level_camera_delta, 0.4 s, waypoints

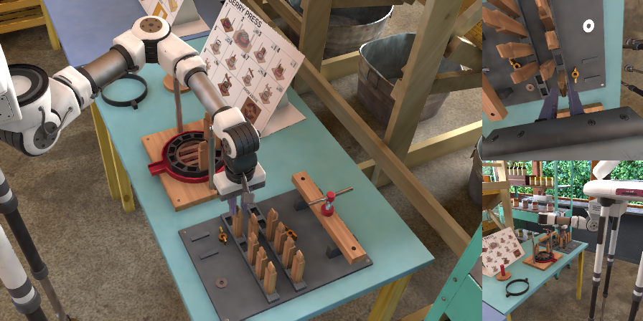R 22 1014 802, 0 100 -1, -90 0 -43, 19. Base. Camera 1135, 2 73 69, 100 -3 0

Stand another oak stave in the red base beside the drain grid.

R500510500501501500481 B499500500
